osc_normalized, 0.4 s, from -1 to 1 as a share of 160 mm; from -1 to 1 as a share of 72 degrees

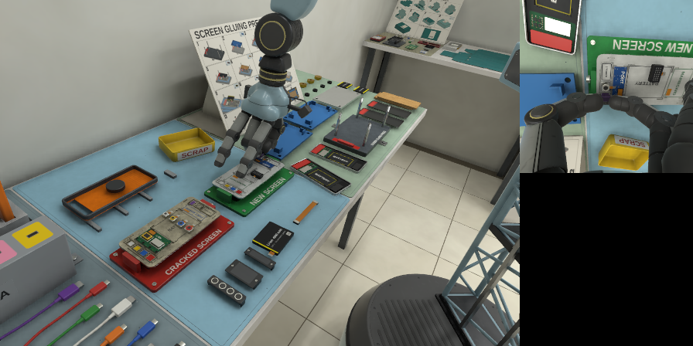R 640 -180 844, 5 5 -100, 63 77 7, 7, tips 0 -17 158, 30 119 162, 0 14 160, -30 119 161. Camera 740 554 1285, -12 -82 -56, -99 7 10

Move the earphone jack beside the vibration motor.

[-0.004, -0.005, -0.011, 0.000, 0.000, -0.014, 0.93, 0.000, 0.000, 0.000, 0.000, 0.000, 0.000, 0.000, 0.000, 0.000, 0.000, 0.000, 0.000]
